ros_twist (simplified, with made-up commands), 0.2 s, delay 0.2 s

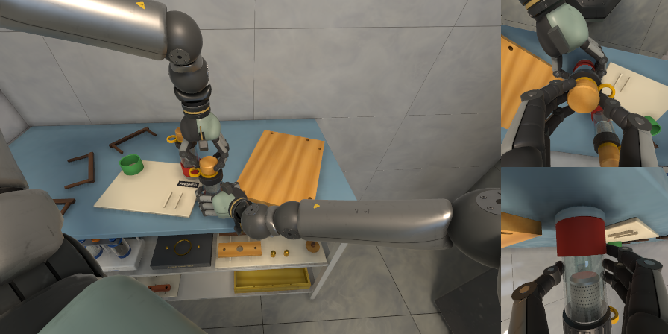R 451 359 876, 35 84 -41, -92 38 0, 54, tips 0 -38 145, 23 39 146, 0 34 146, -23 32 146. L 452 362 995, 1 -1 -100, -64 77 -2, 42, tips 0 29 144, 23 -21 146, 0 -31 146, -23 -21 146. Base. Camera 126 44 1385, 64 36 -68, 49 -87 0

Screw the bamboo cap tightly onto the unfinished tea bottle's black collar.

right_twist: {linear: {x: 0.000, y: 0.000, z: 0.000}, angular: {x: 0.00, y: 0.00, z: 0.00}}
right_gripper: {position: 0.040}
right_thumb: {thumb_x: 0.000, thumb_y: 0.000, thumb_z: 0.000}
right_index: {index_x: 0.000, index_y: 0.000, index_z: 0.000}
right_middle: {middle_x: 0.000, middle_y: 0.000, middle_z: 0.000}
right_ring: {ring_x: 0.000, ring_y: 0.000, ring_z: 0.000}
left_twist: {linear: {x: 0.001, y: 0.002, z: -0.001}, angular: {x: -0.01, y: -0.02, z: -2.03}}
left_gripper: {position: 0.028}
left_thumb: {thumb_x: 0.000, thumb_y: 0.000, thumb_z: 0.000}
left_index: {index_x: 0.000, index_y: 0.000, index_z: 0.000}
left_middle: {middle_x: 0.000, middle_y: 0.000, middle_z: 0.000}
left_ring: {ring_x: 0.000, ring_y: 0.000, ring_z: 0.000}
cmd_vel: {linear: {x: 0.000, y: 0.000}, angular: {z: 0.00}}
